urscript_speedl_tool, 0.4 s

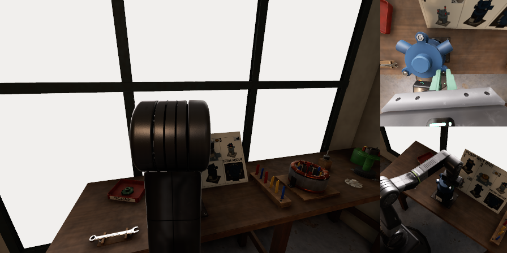R 37 367 570, 0 100 1, 95 -1 31, 12. Base. Camera 1350, 0 30 95, 100 0 0

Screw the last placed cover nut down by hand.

speedl(in_tool([-0.001, -0.001, 0.001, 0.02, 0.00, 2.18]), a=5)
rq_move(255)
set_base([0.000, 0.000, 0.000])
